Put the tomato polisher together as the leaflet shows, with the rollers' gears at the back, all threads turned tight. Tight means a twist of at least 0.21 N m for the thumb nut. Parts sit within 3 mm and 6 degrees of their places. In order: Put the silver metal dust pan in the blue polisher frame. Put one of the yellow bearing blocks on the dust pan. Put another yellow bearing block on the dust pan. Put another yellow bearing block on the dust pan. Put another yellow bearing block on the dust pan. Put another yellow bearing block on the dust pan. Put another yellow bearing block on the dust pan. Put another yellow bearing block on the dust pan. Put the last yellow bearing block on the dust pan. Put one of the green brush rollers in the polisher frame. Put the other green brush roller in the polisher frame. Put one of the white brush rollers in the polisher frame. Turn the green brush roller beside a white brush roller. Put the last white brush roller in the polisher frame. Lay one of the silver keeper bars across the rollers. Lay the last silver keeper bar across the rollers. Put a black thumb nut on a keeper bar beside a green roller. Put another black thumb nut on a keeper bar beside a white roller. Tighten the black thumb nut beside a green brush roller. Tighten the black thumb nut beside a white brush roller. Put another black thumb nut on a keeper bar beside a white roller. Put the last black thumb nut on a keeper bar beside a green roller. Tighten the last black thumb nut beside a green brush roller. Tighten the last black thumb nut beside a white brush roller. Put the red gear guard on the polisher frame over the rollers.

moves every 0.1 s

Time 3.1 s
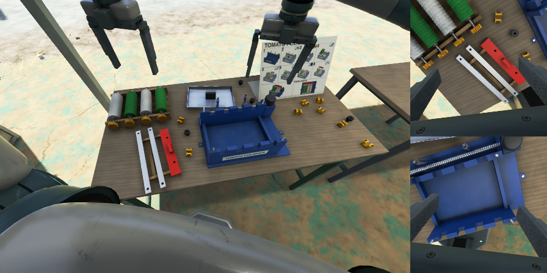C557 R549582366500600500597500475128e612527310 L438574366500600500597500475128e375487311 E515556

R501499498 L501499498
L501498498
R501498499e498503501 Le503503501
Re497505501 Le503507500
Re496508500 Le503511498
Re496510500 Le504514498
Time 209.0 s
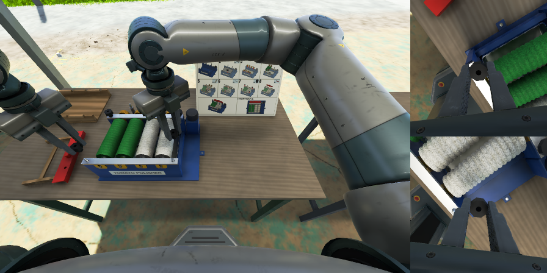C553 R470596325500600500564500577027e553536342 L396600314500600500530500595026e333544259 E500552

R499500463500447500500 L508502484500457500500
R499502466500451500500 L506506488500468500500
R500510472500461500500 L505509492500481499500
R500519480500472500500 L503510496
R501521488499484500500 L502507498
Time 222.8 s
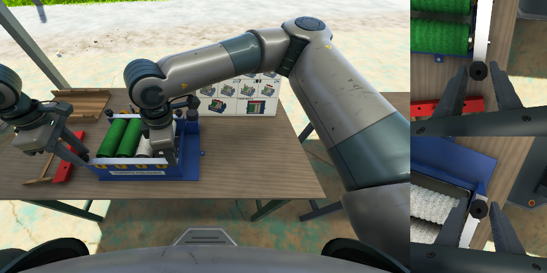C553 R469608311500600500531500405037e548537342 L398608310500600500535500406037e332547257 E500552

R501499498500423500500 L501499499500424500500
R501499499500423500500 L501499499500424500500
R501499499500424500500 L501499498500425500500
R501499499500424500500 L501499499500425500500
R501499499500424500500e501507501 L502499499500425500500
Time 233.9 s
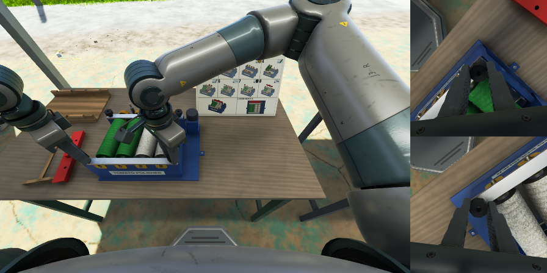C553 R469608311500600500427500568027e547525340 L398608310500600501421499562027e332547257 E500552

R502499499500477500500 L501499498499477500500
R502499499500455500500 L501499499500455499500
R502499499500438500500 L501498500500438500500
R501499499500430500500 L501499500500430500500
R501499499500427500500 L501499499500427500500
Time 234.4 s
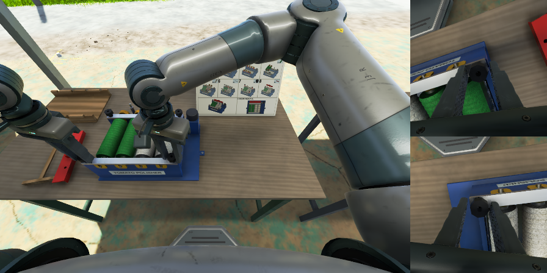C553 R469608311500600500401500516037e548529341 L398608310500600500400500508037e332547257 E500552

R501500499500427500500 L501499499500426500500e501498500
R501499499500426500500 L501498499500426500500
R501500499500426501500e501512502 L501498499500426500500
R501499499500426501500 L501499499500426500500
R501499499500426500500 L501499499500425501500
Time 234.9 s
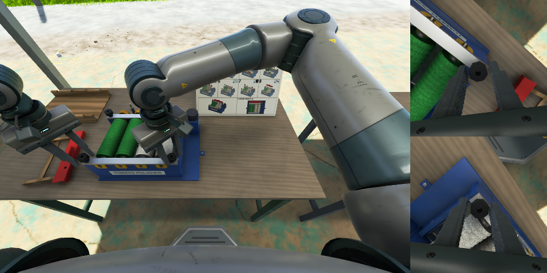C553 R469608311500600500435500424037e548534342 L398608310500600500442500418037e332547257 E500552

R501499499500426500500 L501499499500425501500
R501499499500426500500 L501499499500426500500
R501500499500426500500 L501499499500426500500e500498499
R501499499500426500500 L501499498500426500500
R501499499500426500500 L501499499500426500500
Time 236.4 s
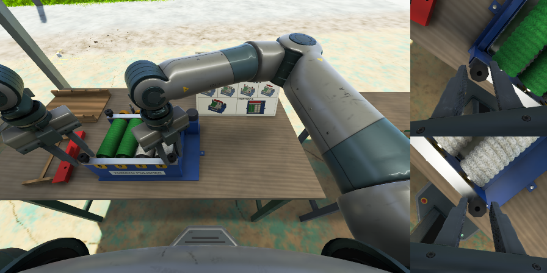C553 R469608311500600500572500570037e548545343 L398609310500600500564500577037e332547257 E500552

L501498499500487500500
hold
hold
L501499499
hold
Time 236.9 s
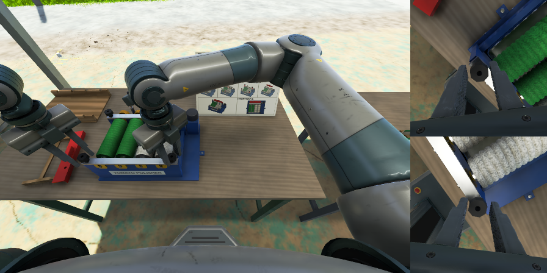C553 R469608311500600500563500578037e548545343 L398608310500600500554500584037e332547257 E500552

R501499499500511500463 L501499499500510500463
R501499499500532500500 L501499499500532500500e500497499
R502499500501553500500 L501499498500553500500
R502499500501566500500 L501499498500566500500
R502499501501572500500 L501499498500572500500
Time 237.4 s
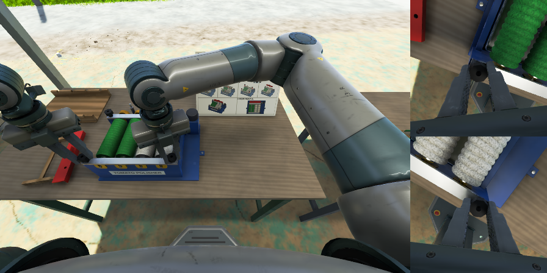C553 R469608311500600500595500532027e548544343 L398608310500600500590500543027e332546257 E500552

R502499501501575499500 L501499498500575500500
R502499501500577499500e499490499 L500499498500576500500
R503500501500578499500 L500499498500577500500
R503500501500578499500 L500499498500578500500
R503500501500578499500 L500499498500578500500
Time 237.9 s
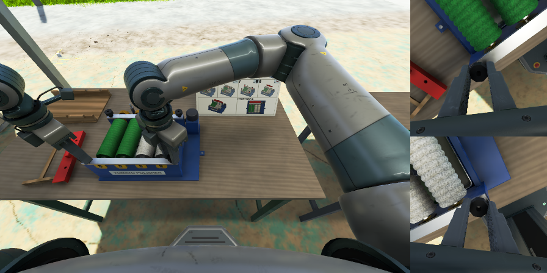C553 R469608311499600500574500433027e548540343 L398609310500600500581500442027e332547258 E500552

R504500501500578499500 L500499498500578500500e500499498
R504500500500578499500 L500499498500578500500
R504500500500579499500 L500499498500578500500
R504500500500579499500 L500499498500578500500
R504500499500578499500 L500499498500578500500
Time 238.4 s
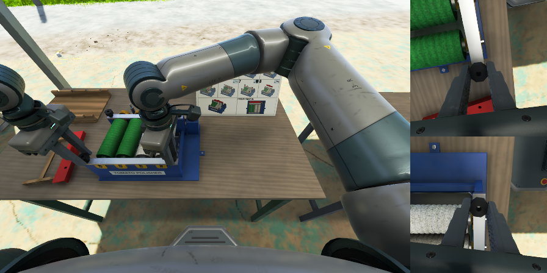C553 R469609311500600500476500403027e548537342 L398609310500600500487500401027e332547258 E500552

R504500499499578500500e501488498 L500499498500578500500
R504500499499578500500 L500499498500578500500
R504500498499578500500 L500499499500578500500e501498499
R504500498499578500500 L500499499500577500500
R503500498499578500500 L500499499500577500500
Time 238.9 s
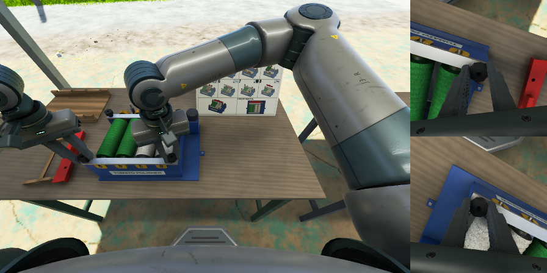C553 R469608311500600500403500476027e548531341 L398609310500600500407500464027e332547257 E500552

R503499498499574500500 L500499499500573500500
R503499498499559500500 L500499499500559500500
R503499498500542500500 L500499499500541500500
R502499498500525500500 L500499499500523500500
hold
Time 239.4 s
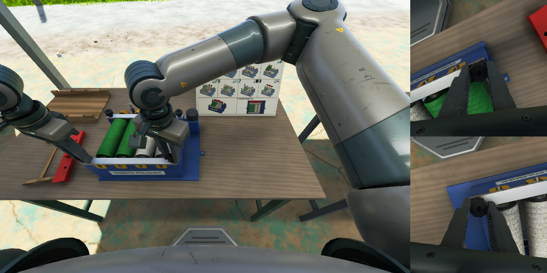C553 R469608311500600500408500538027e548528341 L398609310500600500404500529027e332547257 E500552

hold
hold
hold
L501499499500519500500
L501499499500535500500
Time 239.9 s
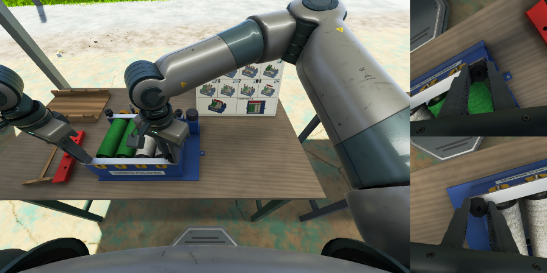C553 R469608311500600500409500541027e548528341 L398609310500600500409500540027e332547257 E500552

L501499499500534500500
L501499499500522500500
hold
hold
hold
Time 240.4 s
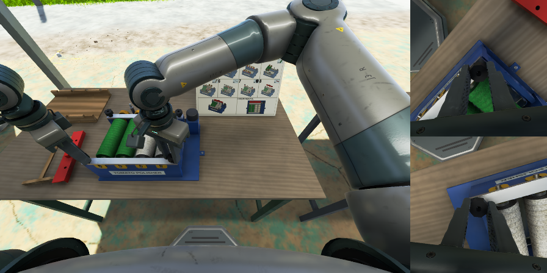C553 R469608311500600500409500541027e548528341 L398609310500600500421500562027e332547257 E500552

hold
R502499498500502500513 L501499499500478500510
R502498498 L501499499501455500500e501498499
R502491499500501500500 L501499499500438500500
R503482499500499500500 L501499499500432500500
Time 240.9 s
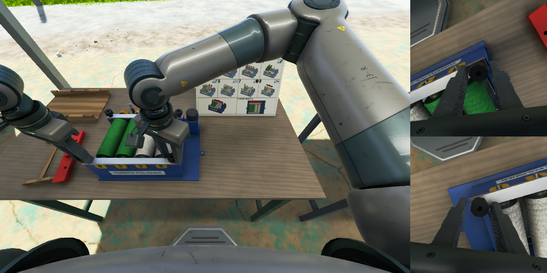C553 R469607311500600500409500542040e548527341 L398609310500600500402500520037e332547257 E500552

R512468499500492500500 L501499499500430500500
R523460499500483500500 L501499499500430500500
R540467499500470500500 L501499498500429501500
R554482499500460500500 L501498498500433501500e501498501
R562497500500454500500 L501498499500451501500
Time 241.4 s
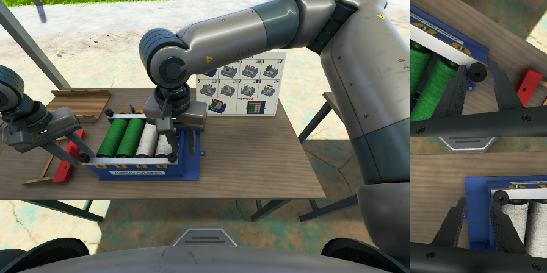C553 R482596311500600500400500509040e560522340 L398609310500600500428500431037e332547257 E500552

R562505500499454500500
R551508499499462499500 L501499500500489500500
R537506498500472499500
R521504498500484499500
hold
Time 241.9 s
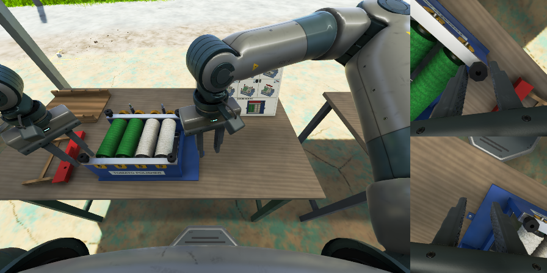C553 R499598312500600500406500466040e578529339 L398609310500600500440500420037e332547257 E500552

R504500499
hold
hold
hold
L501499498500516500463
L501499498500531500500
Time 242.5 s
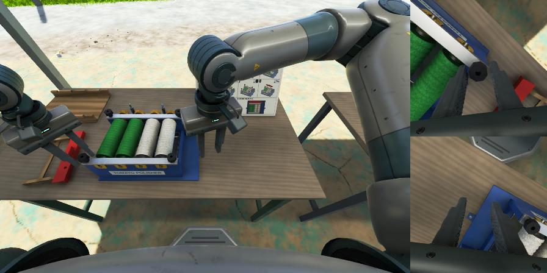C553 R499599312500600500406500465040e579529339 L398609310500600500433500426037e332547257 E500552

L501499499500537500500
L501499499501532500500
L501498500501521500500
L501499499
hold
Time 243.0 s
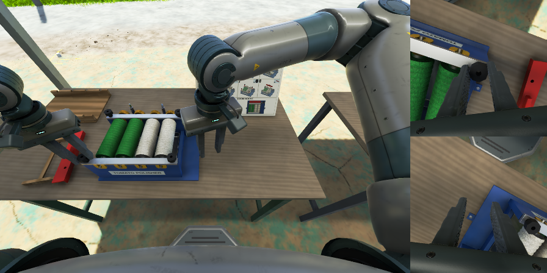C553 R499599312500600500406500465040e579529339 L398609310500600500412500453028e332547257 E500552

hold
hold
hold
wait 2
L500499498500517500500
L500499498500532500500
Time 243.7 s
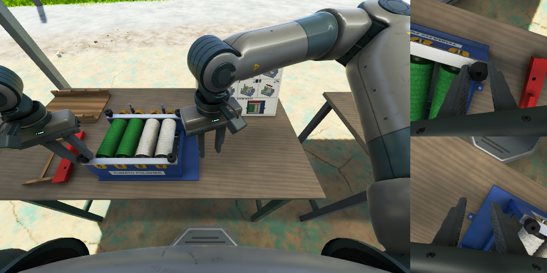C553 R499599312500600500406500465040e579529339 L398609310500600500408500460028e332547257 E500552

L500499498500537500500
L500499498500533501500
L500499498500523501500
hold
hold
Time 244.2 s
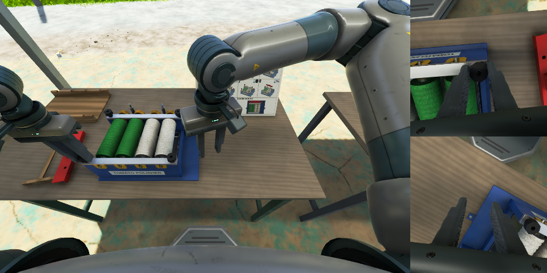C553 R499599312500600500406500465040e579529339 L398609310500600500400500493028e332547257 E500552

hold
hold
hold
L500498499500508500500
L500498499500514500500
L500498499500520500500
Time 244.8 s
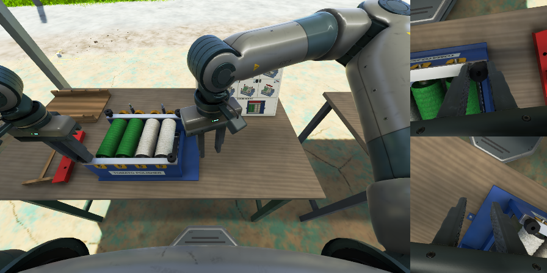C553 R499599312500600500406500465040e579529339 L398609310500600500400500500028e332547257 E500552

L500499498500522500500e501496501
L500499498500517501500
hold
hold
hold
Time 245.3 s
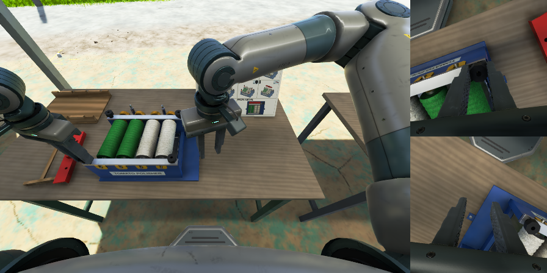C553 R499600312500600500406500465040e579530339 L398610310500600500402500520027e332548257 E500552

L500499499500502500500
hold
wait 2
R501499499 L500499499500508500500
L500499499500514500500
L500499499500521500500
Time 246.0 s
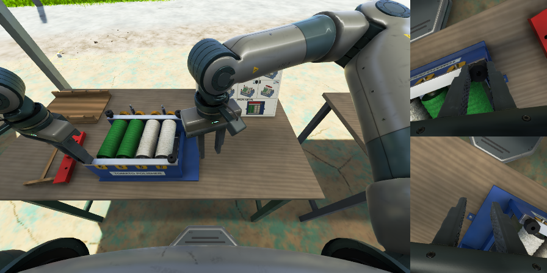C553 R499600312500600500406500465040e579530339 L398610310501600500403500525027e332548257 E500552

L500499499500523501500
L500499499500519501500
hold
hold
hold
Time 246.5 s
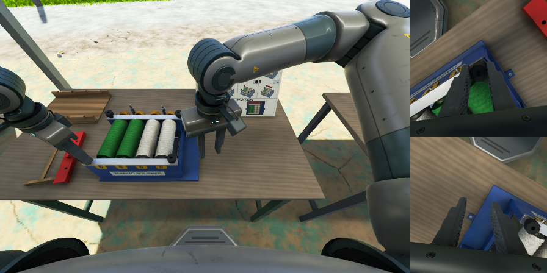C553 R499600312500600500406500465040e579530339 L398610310500600500410500543027e332548257 E500552

hold
hold
L500499498500503500513
hold
L501498499
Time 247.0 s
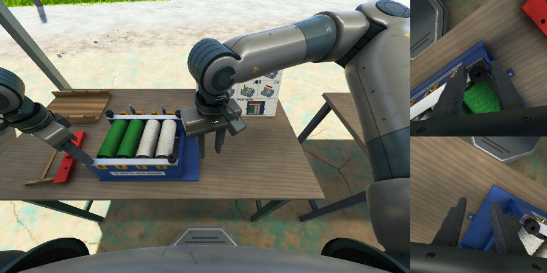C553 R499600312500600500406500465040e579530339 L397610310501600500411500545040e332548256 E500552

hold
L502494499
L501488499
L498479501500498500500
L492470504500496500500
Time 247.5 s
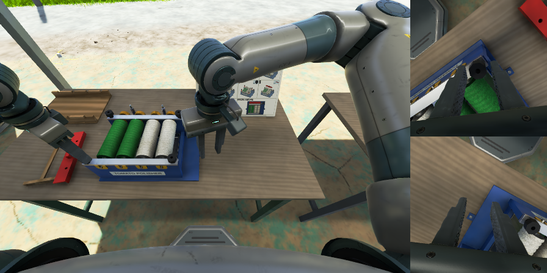C553 R499600312500600500406500465040e579530339 L397606310501600500411500545040e332547257 E500552

L482471509500491501500
L470483515500486501500
L460499520500482500500
L453514523500479500500
L450525524500478500500
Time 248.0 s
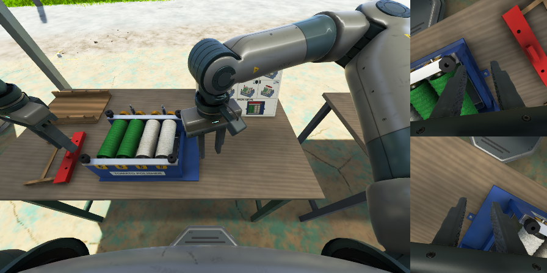C553 R499600312500600500406500465040e579530339 L383603318501600500403501525040e331547252 E500552

L450532525500478501500
L452536524500478501500
L452539524501479501500
L454540523501479501500
L455540522501480501500
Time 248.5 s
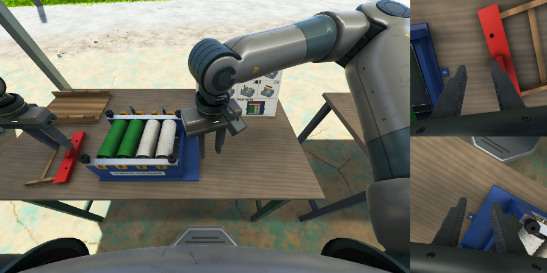C553 R499600312500600500406500465040e579530339 L364618328501600499400501495040e330550249 E500552

L461535519501483501500
L470527515501487501500
L481517510501491502500
hold
L497503501
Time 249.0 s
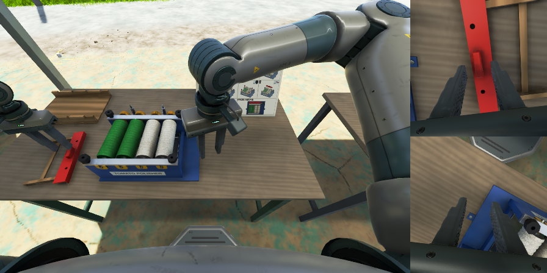C553 R499600312500600500406500465040e579530339 L354627332500600500402500480040e331552251 E500552

hold
hold
hold
L501504500
L501509500
L501517500
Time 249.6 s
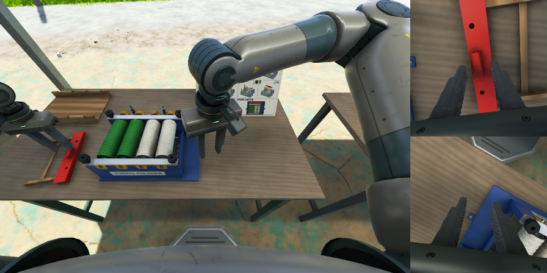C553 R499600312500600500406500465040e579530339 L353629333500600500402500479040e331552251 E500552

L501522500
L502522500
L502519500
hold
L501505499
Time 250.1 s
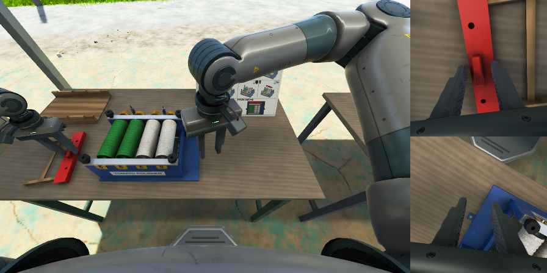C553 R499600312500600500406500465040e579530339 L354637333500600500402500479040e331553252 E500552

hold
hold
hold
hold
L501499499500500500460
hold
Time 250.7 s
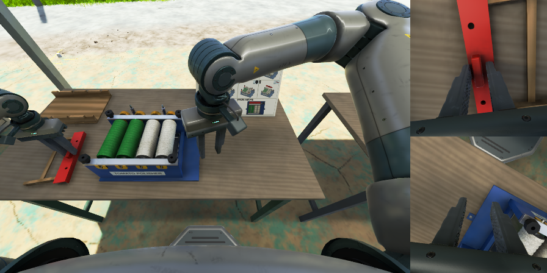C553 R499600312500600500406500465040e579530339 L354638333500600500402500479013e331554252 E500552

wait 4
L501497499
L501491499
L502481500
Re500500500 L507464502500498500500e500491502
L514449506500494500500
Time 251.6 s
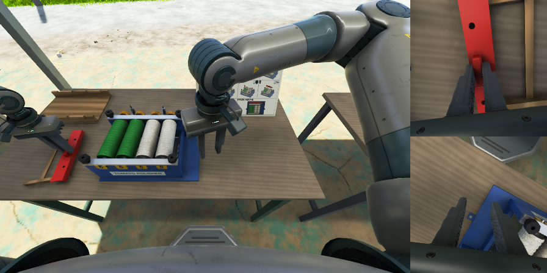C553 R499600312500600500406500465040e580530339 L354633333500600500402500479013e331553252 E500552

L527440512500487500500
L539438518500481500500
L551443524500475500500
L558447528500472500500
L561451529500470500500
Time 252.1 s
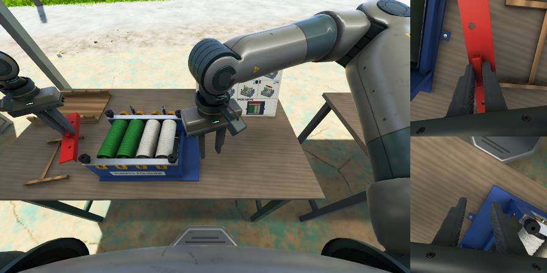C553 R499600312500600500406500465040e579530339 L369610341500600500411500454013e334548264 E500552

L563453530500470500500e523481559
L563453530500469500500e527476559
L564454530500469500500
L565456530500468500500
L566459531500467500500
